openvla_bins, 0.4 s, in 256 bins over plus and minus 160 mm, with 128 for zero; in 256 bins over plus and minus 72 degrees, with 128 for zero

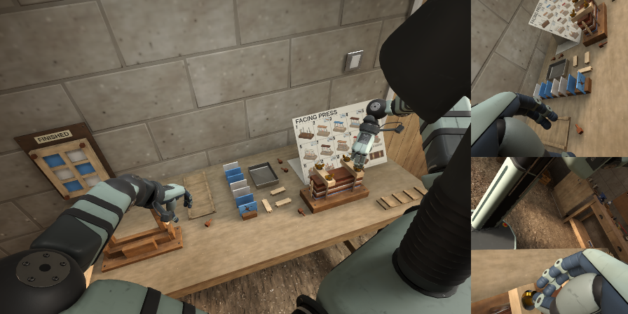R 458 26 863, 11 79 61, -66 51 -55, 4, tips 13 32 103, 19 50 104, 5 48 104, -8 34 55. L -152 153 664, 11 78 61, -44 59 -68, 41, tips 13 -12 105, 20 -66 105, 5 -66 105, -8 -34 55. Base. Camera 779, -12 -79 -61

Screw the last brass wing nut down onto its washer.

128 134 130 136 183 170 44 127 115 132 129 133 130 128 136 132 128 128 129 128 128 127 128 128 128 131 128 128 128 128 128 128 128 128 128 128 128 128 128 128 128
